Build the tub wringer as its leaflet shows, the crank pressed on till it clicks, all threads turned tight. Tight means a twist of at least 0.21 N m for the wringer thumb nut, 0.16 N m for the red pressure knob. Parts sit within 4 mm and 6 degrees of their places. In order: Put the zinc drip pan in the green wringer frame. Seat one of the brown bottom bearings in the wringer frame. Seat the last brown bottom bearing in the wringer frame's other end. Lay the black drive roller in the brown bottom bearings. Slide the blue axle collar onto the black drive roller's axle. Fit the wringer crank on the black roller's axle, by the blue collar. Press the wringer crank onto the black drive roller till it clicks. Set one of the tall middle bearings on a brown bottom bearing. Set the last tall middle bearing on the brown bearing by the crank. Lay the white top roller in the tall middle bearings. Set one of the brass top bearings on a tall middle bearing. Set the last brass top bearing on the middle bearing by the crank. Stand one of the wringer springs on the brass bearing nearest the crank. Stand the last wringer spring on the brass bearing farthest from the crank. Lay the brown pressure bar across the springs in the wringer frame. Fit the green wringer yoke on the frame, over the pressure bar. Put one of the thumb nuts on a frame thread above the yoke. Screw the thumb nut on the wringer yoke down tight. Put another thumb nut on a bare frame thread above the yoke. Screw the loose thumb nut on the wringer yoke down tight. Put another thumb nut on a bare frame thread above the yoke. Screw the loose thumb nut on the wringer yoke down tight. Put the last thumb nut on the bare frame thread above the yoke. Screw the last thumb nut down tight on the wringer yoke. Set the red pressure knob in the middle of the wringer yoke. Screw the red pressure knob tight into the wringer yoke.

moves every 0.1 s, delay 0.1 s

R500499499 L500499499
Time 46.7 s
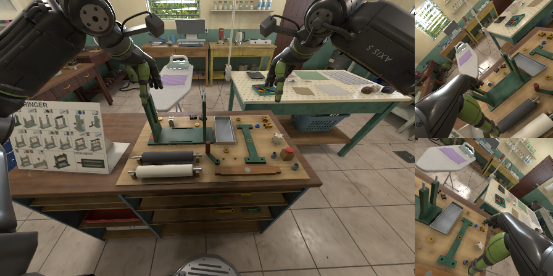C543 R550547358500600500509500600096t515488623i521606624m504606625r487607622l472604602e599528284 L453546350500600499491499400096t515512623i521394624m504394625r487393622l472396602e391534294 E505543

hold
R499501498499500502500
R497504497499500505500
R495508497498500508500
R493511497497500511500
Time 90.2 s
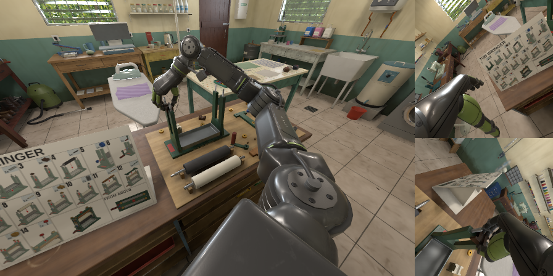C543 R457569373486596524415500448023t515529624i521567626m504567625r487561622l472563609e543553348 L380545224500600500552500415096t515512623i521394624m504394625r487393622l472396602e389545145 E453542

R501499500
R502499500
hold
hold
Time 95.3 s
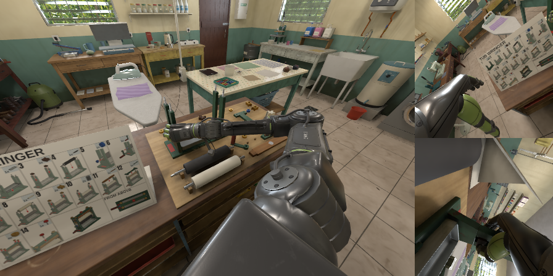C543 R458603372452539579415501448023t515529624i521567626m504568625r488562621l472563609e573565335 L379545224500600500552500415096t515512623i521394624m504394625r487393622l472396602e389545146 E453542

Rt500498500i500501500m500501500r500501500l500501500
Rt500497500i500503500m500503500r500504500l500504500
Rt500495500i500505500m500505500r500506500l500506500
R501499500t500494500i500505500r500510500l500510500
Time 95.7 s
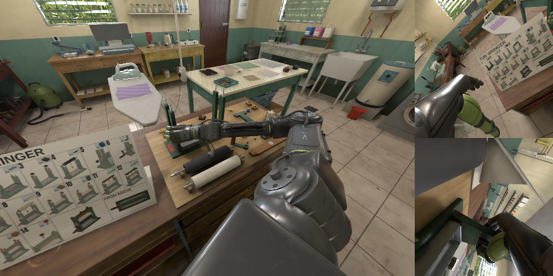C543 R458605372452539579415501448028t515527624i521569625m504570625r488564621l472566609e573566335 L379545224500600500552500415096t515512623i521394624m504394625r487393622l472396602e389545146 E453542

Ri500503500m500502500
hold
Ri500499500
hold
hold
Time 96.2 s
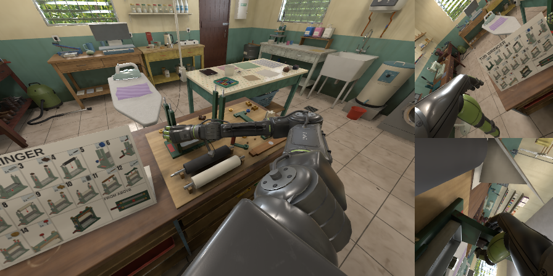C543 R458605372452539579415501448036t515521624i521572625m504573625r488573621l472575609e573566335 L379545224500600500552500415096t515512623i521394624m504394625r487393622l472396602e389545146 E453542

hold
hold
R500499500
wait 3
R506494491t500496500i500504500m500504500r500504501l500504500
R511489481501500500500
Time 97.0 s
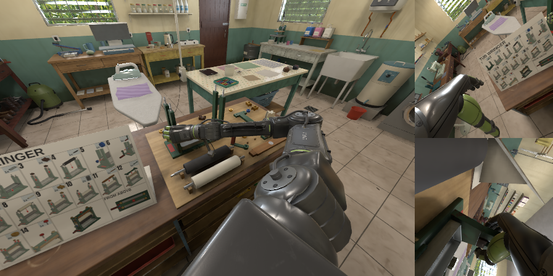C543 R458605372452539579415501448036t515521624i521572625m504573625r488573621l472575609e573566335 L379545224500600500552500415096t515512623i521394624m504394625r487393622l472396602e389545146 E453542

R516485474m500503500r500503500
R518482471
R516474475500501500500
R511465481499503501500
